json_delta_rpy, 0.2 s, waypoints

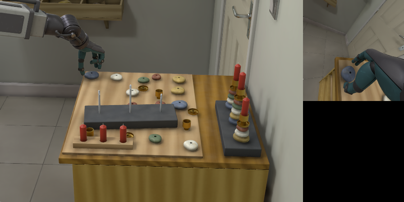R 566 284 847, -1 0 -100, 71 71 -1, 65, tips 15 7 122, 23 88 123, 6 87 123, -9 31 78, -18 32 70. Base. Camera 572 -1483 1667, 12 87 -48, 99 -12 3

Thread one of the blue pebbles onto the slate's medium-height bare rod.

{"arm": {"position": {"x": 1.9, "y": -0.5, "z": -19.7}, "rotation": {"roll": 0.0, "pitch": -0.3, "yaw": -0.7}, "thumb": {"thumb_x": 0.4, "thumb_y": 0.2, "thumb_z": -0.1}, "index": {"index_x": 0.0, "index_y": 0.2, "index_z": 0.0}, "middle": {"middle_x": 0.0, "middle_y": -0.1, "middle_z": 0.2}, "ring": {"ring_x": -0.1, "ring_y": 0.3, "ring_z": -0.7}, "little": {"little_x": 0.3, "little_y": 0.5, "little_z": 0.9}}, "base": {"forward": -0.2, "left": -0.1, "turn_left": 0.0}}
